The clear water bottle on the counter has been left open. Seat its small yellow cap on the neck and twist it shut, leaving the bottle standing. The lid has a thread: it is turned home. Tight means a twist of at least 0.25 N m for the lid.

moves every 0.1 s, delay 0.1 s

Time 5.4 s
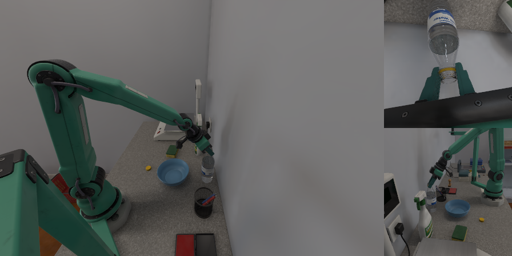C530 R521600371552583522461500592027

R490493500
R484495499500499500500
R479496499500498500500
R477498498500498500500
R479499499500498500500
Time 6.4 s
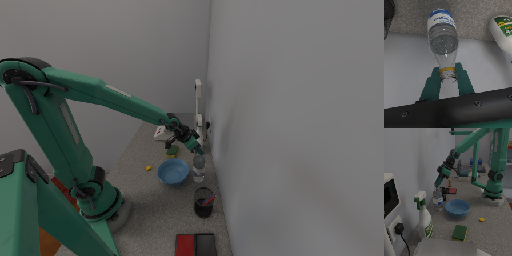C530 R509600370551583524458500591027

R500505500
R500503500
hold
hold
R500503500500500500534
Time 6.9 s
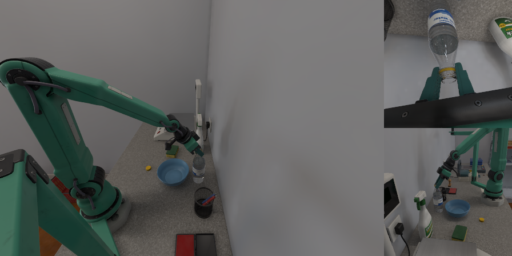C530 R509601370551582524458500591026

hold
hold
hold
R500500500
hold
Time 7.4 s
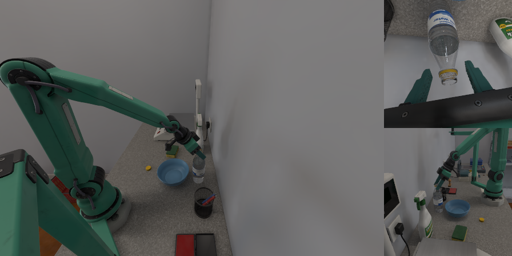C530 R509602370551582524458500591060

hold
R499498499
R497495499
R492487496
R487480494
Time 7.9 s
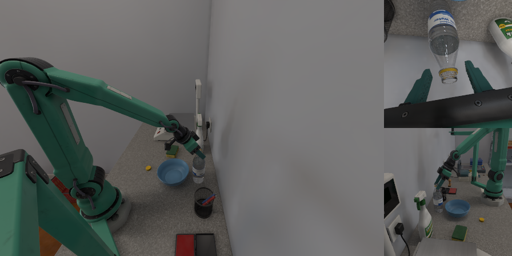C530 R508601370551582524458500591060

R484475493
R482474493
R481480496499498500500
R478488500498495500500
R471500507497491500500
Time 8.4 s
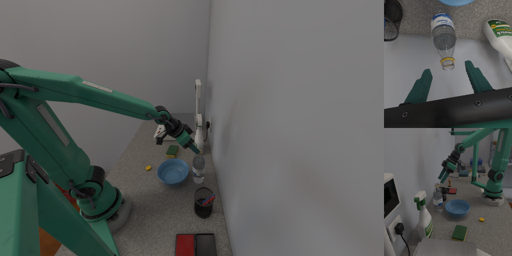C530 R500591367551583525455501590060

R461511514496486501500
R447523520494481504500
R436532523491477508500
R427540524487474513500
R423546525484471516500
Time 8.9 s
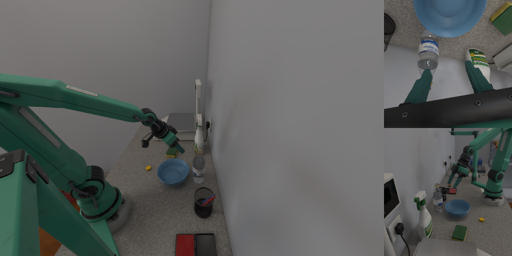C530 R477600375537589528432505573060

R421549524481469517500
R421550523479467517500
R425549521479467515500
R432548520480468512500
R446544516485472508500
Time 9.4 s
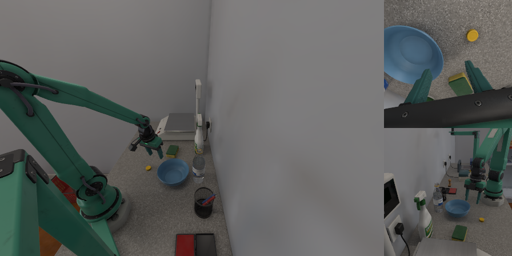C530 R448620383507599511407503535060

R460540512490477505500
R476532507495484502500
R488524504498490501500
R496515502500495500500
R499508501
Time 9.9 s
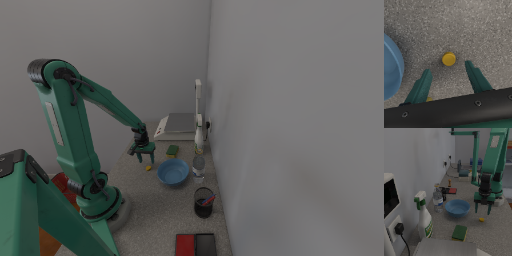C530 R434635387500600500400500508060

hold
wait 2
R500502500
R500506500
R500513500
R499520500500499500492
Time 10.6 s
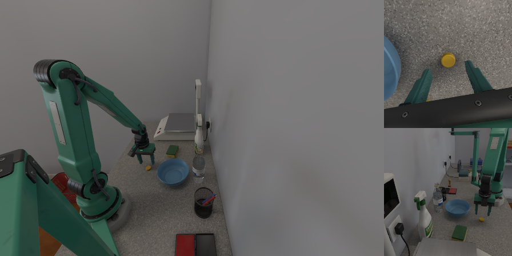C530 R434637387500600500400500507060

R499524500
R500525500500500500488
R500519500
R500512500
R500505500
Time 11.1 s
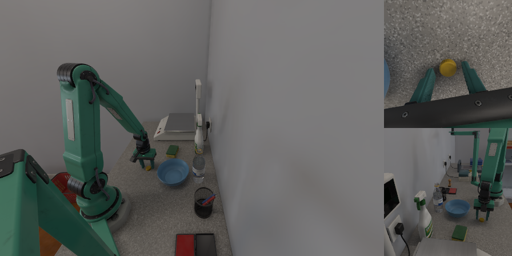C530 R434646387500600500400500506048

R500502500
hold
R500500500500500500494
R500500500
R500501500
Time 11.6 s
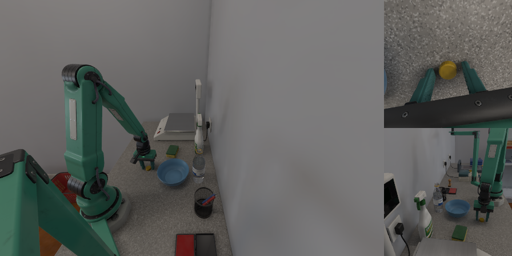C530 R433648387500600500400500506042

hold
R500501500500500500460
R500500500500500500460
R500500500500500500490
R500500500500500500490
